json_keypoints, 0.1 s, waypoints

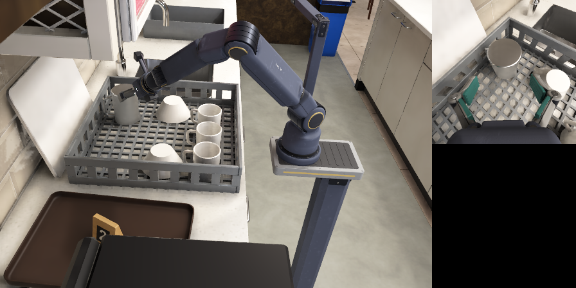R 632 -187 149, 50 -59 -63, -77 -64 0, 96. Camera 372 943 806, -1 -80 -60, -100 -2 5
{"arm": {"points": [571.8, -115.6, 224.7, 676.1, -149.6, 149.1, 587.3, -224.2, 149.1]}}

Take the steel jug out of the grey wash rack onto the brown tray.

{"arm": {"points": [574.6, -122.2, 218.0, 678.8, -156.1, 142.0, 590.0, -230.8, 142.2]}}
